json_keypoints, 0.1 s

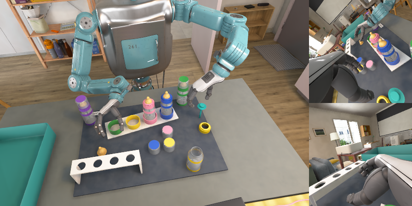R 573 -219 107, 86 10 -51, 24 -95 22, 62, tips 15 8 124, 21 85 126, 4 85 125. L 580 151 181, 0 0 -100, -17 99 0, 61, tips 15 -9 124, 21 -84 126, 4 -84 125. Base. Camera 1061 -136 734, -68 14 -72, 25 97 -5
{"right": {"points": [470.7, -230.9, 167.7, 563.5, -180.1, 97.8, 583.3, -257.8, 115.9], "thumb": [15.0, 8.1, 124.1], "index": [21.4, 85.2, 125.5], "middle": [3.7, 85.4, 125.4]}, "left": {"points": [579.9, 151.2, 300.9, 572.8, 190.5, 180.8, 586.6, 111.0, 181.1], "thumb": [15.4, -8.8, 124.1], "index": [21.2, -84.4, 125.5], "middle": [3.7, -84.4, 124.9]}, "base": [0.0, 0.0, 0.000]}

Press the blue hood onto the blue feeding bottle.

{"right": {"points": [471.4, -224.8, 182.7, 552.6, -166.5, 104.6, 584.4, -238.9, 126.9], "thumb": [15.0, 8.2, 124.2], "index": [21.5, 85.6, 125.2], "middle": [3.8, 85.5, 125.3]}, "left": {"points": [579.9, 151.1, 300.9, 572.8, 190.5, 180.8, 586.6, 111.0, 181.0], "thumb": [15.2, -8.5, 124.1], "index": [20.5, -83.8, 125.5], "middle": [3.7, -84.5, 124.8]}}
